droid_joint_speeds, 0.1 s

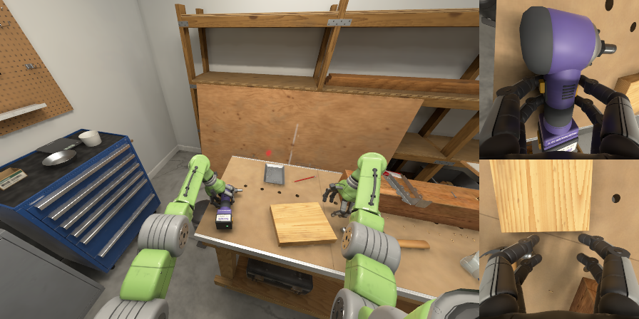R joints 33 25 55 26 69 -145 27, 541 -446 82, 0 21 -98, 100 1 0, 60, tips 19 -38 147, 18 38 147, -18 38 147, -18 -38 147. L joints -6 29 55 7 59 -110 131, 630 37 39, -4 -39 -92, -1 -92 39, 44, tips 19 35 146, 18 -25 146, -18 -27 146, -18 29 146. Torso joints 748. Base. Camera 124 -6 706, 78 -4 -62, -5 -100 0

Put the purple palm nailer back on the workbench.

[0.00, 0.02, -0.02, -0.01, -0.01, 0.01, 0.00, 0.53, 0.000, 0.000, 0.000, 0.000, 0.000, 0.000, 0.000, 0.000, 0.000, 0.000, 0.000, 0.000, 0.00, 0.01, -0.03, 0.01, -0.01, 0.02, -0.01, 0.77, 0.000, 0.000, 0.000, 0.000, 0.000, 0.000, 0.000, 0.000, 0.000, 0.000, 0.000, 0.000, 0.000, 0.000, 0.000, 0.00]
